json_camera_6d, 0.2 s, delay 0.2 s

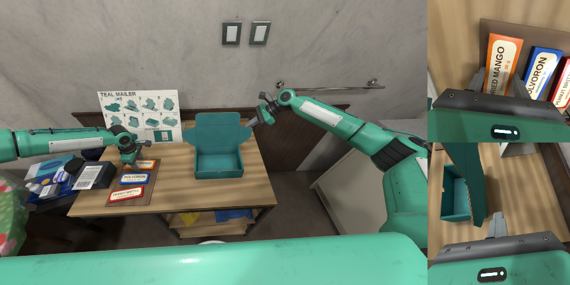R 172 -84 717, -67 47 57, -6 -80 60, 0. L -383 111 736, 0 67 74, -2 74 -67, 55. Base. Camera 647, 0 -67 -74
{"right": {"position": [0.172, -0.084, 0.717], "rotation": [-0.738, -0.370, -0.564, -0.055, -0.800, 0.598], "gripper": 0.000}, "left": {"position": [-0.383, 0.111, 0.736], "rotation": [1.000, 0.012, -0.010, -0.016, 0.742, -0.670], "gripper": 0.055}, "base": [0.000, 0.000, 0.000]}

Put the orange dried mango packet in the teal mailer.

{"right": {"position": [0.172, -0.084, 0.717], "rotation": [-0.738, -0.370, -0.564, -0.055, -0.800, 0.598], "gripper": 0.000}, "left": {"position": [-0.372, 0.074, 0.693], "rotation": [1.000, 0.005, -0.004, -0.007, 0.741, -0.671], "gripper": 0.045}, "base": [0.000, 0.000, 0.000]}
